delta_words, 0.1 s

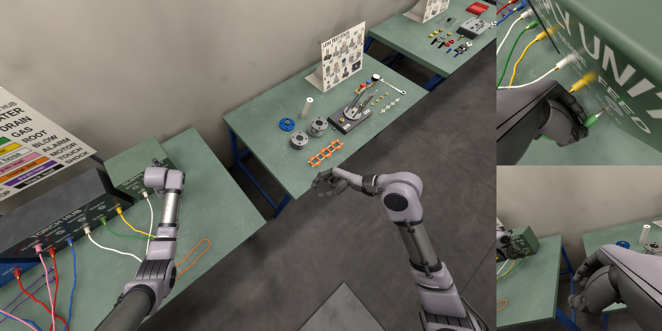R 242 595 198, -63 72 -28, -27 14 95, 23, tips 15 28 124, 22 66 125, 5 66 125, -11 40 66, -27 38 59. L -354 817 298, 33 85 42, 77 -50 40, 6, tips 14 -34 125, 21 -57 126, 5 -51 125, -12 -43 56, -28 -40 51. Base. Head 0 64. Camera 873, 0 90 44, 100 0 0

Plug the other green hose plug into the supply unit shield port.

R open 1t500499500i501500500m500500500r500500500l500500500 L away 2 tipaway 0 close 6t502486496i499508497m500506497r500500500l500501501 B500500500 E500500
